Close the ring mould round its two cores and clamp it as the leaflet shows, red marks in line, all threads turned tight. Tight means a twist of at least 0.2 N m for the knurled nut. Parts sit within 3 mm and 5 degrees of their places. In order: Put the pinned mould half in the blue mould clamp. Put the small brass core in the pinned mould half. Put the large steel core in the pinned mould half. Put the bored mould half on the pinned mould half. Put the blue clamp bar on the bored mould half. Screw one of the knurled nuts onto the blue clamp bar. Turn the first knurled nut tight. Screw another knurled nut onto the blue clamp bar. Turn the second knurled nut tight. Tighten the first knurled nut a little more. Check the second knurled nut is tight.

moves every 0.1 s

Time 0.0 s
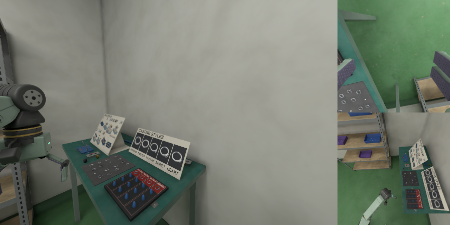C507 R408560324500600500416500446120e418541244 E468507

hold
R500498500
R500494500e500494500
R500488500e500487500
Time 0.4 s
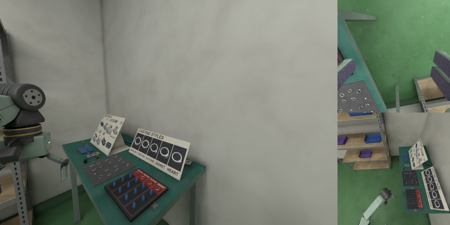C507 R408560324500600500416500446120e418542245 E468507

R500482500e500482500
R500478500e501480501
R500476500e501478502
R501477500e501479501
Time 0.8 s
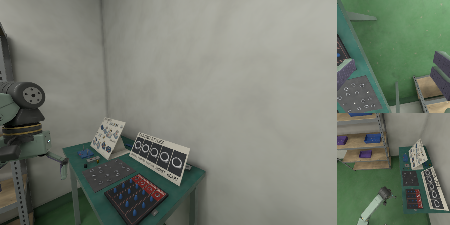C507 R408559324500600500416500446120e418542245 E468507

R500480500e500480500
R500480500e500480500
R500480500e500480500
R500481500e500480500
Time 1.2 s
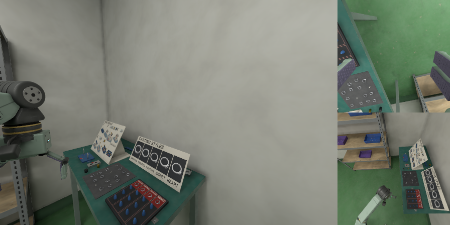C507 R408558324500600500416500446120e419542245 E468507

R500481500e500480500
R500479500e500480500
R500480500e499480500
R500480500e499479500
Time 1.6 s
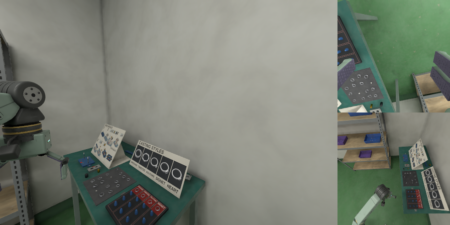C507 R408559324500600500416500446120e418542245 E468507

R500479500e500478500
R500479500e500479500
R500479500e500479500
R500480500e500479500
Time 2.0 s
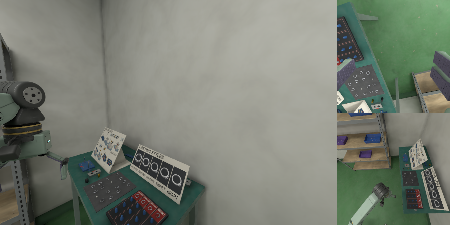C507 R408559324500600500416500446120e418542245 E468507

R500482500e499480499
R500486500e498483498
R500492500e499490498
hold
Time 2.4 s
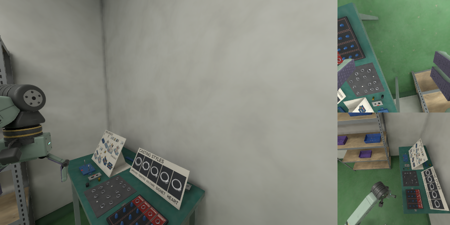C507 R408560324500600500416500446120e418541244 E468507

hold
hold
hold
E508505
E530520
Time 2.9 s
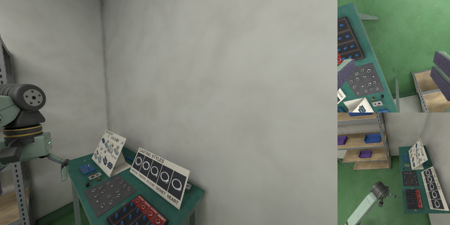C507 R409560324500600500416500446120e418541245 E468507

E563542
E596565
E621582
E632589
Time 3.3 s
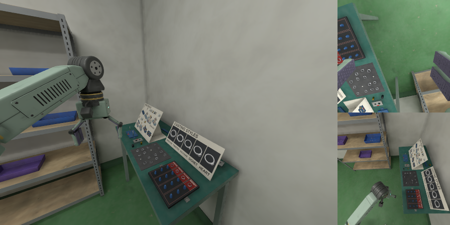C520 R447555350500600500402500478120e429536272 E488520

E628586
E610574
E579553
hold
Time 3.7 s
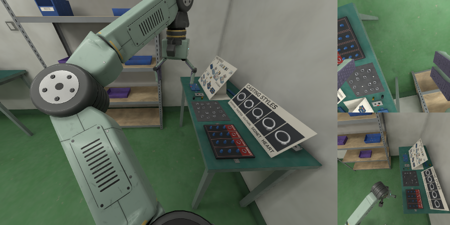C539 R512548363500600500404500528120e459529304 E516539

hold
hold
hold
hold
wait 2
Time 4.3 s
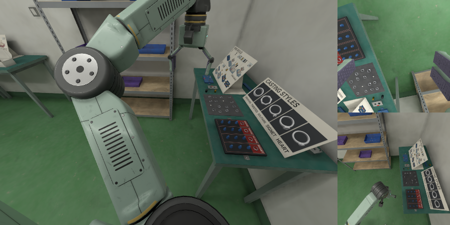C542 R521547362500600500406500534120e464528307 E520542

R504501511506500498500
R508503522513500495500
R509503526515500494500e491512503
R508502524514500495500e491516506
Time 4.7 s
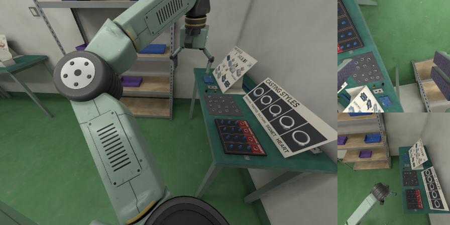C542 R524548370505599514406500534120e462530307 E520542

R506501515509500497500e495512506
R502500505504500498500
hold
hold
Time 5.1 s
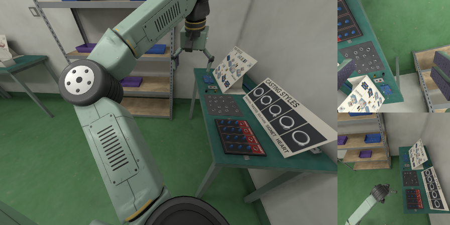C542 R525548374509597523406500534120e461534309 E520542

hold
R498501494496500502500
R493501482489500505500e506490497
R490498472483500506500e509484494
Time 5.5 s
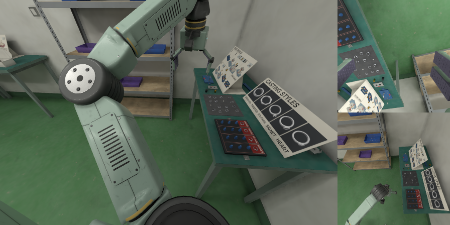C542 R524549370505599516406500534120e462532308 E520542

R490495472484500506500e508486494
R494496483490500504500e506492497
hold
hold
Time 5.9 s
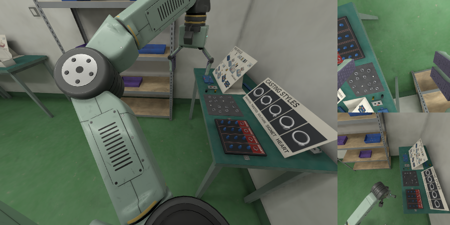C542 R521547363500600500406500534120e464528307 E520542

hold
hold
B503502500
B513506500
B525511501
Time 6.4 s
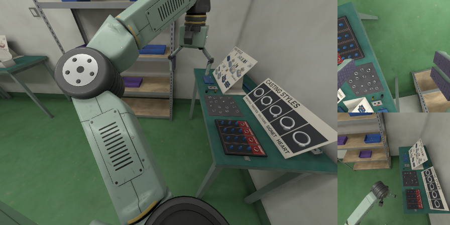C542 R521547363500600501406499534120e464528308 E520542

B537517501
B546521501
B553525501
B555526502
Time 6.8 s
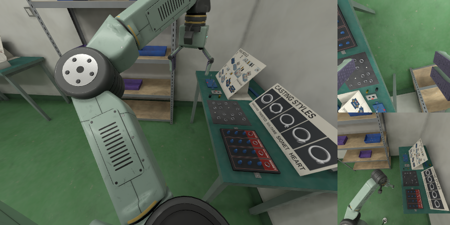C542 R521547363500600500406500534120e464528307 E520542

B556526502
B553524501
B547521501
B539518501
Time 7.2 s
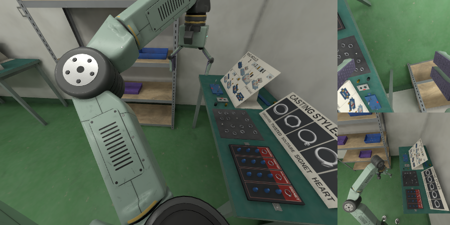C542 R521547363500600500406500534120e464528307 E520542

B529514501
B517508501
hold
B501503500
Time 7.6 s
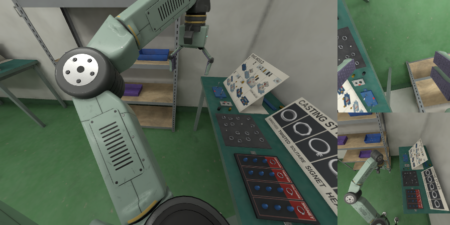C542 R521547363500600500406500534120e464528307 E520542

B504508501
B509513502
B512518502
B515522502
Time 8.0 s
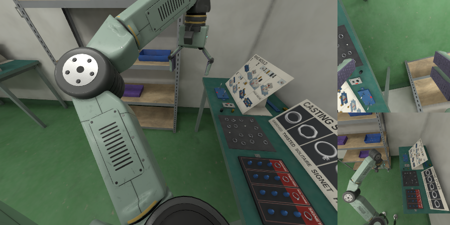C542 R521547363500600500406500534120e464528307 E520542

B517526503
B519530504
B521533505
B523536505
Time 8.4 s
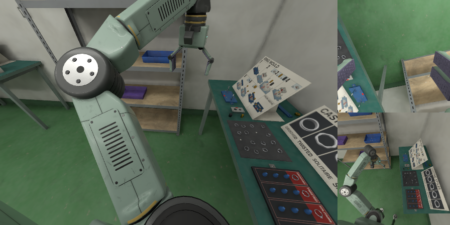C542 R521547363500600500406500534120e464528307 E520542

B525539505
B527541505
B528542506
B528543506
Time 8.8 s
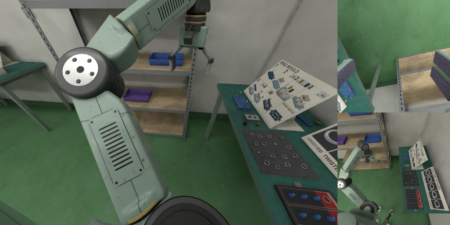C542 R521547363500600500406500534120e464528307 E520542

B527543506
B527543505
B528543505
B527542505
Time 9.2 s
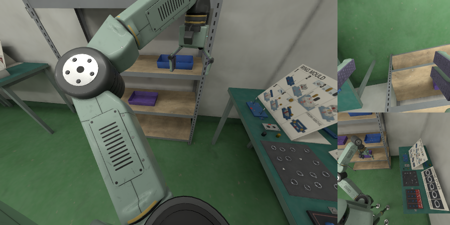C542 R521547363500600500406500534120e464528307 E520542

B526541506
B525539505
B523536505
B521532504
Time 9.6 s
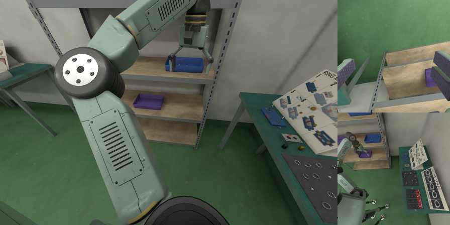C542 R521547363500600500406500534120e464528307 E520542

B519529504
B516525503
B513521503
B511517502
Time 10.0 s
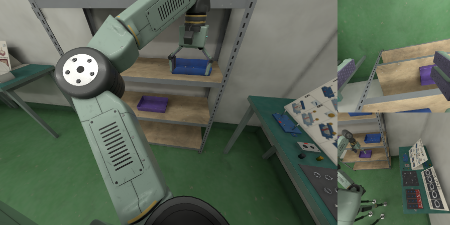C542 R521547363500600500406500534120e464528307 E520542

B508512502
B505508501
hold
hold
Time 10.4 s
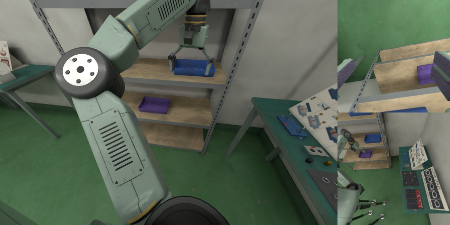C542 R521547363500600500406500534120e464528307 E520542

hold
hold
hold
hold
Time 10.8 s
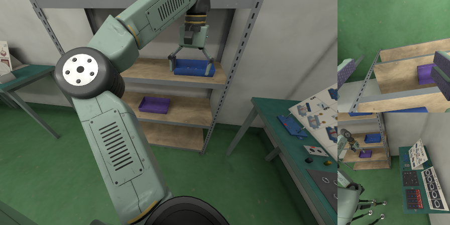C542 R521547363500600500406500534120e464528307 E520542

R503500498499501499500
R510501495497502498500
R519501490494503496500e508500505
R529501484490505494500e512499507
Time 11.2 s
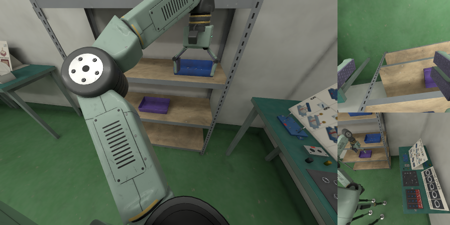C542 R527547359504600494407506537120e466528308 E520542

R537500478487507492500e515500510
R544497471483508490500e519500512
R548493466480510489500e523501513
R551488460478511488500e525502514
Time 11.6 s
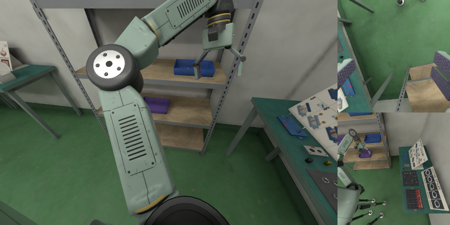C542 R547545346515593467416530545120e474528313 E520542

R552483456476511488500e527502513
R550476453474512488500e530502512
R546470452473513488500e532502512
R541466454473513489500e532502510
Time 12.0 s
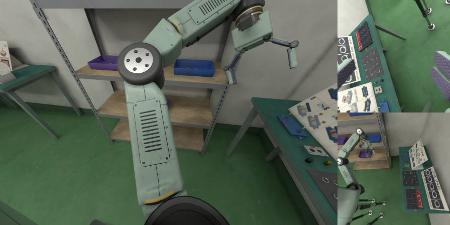C542 R567534326520570432431560541120e487529318 E520542

R536462456472513490500e532502509
R530460461474512492500e531502507
R525460466475511493500e529502505
R520462472477510494500e527502504
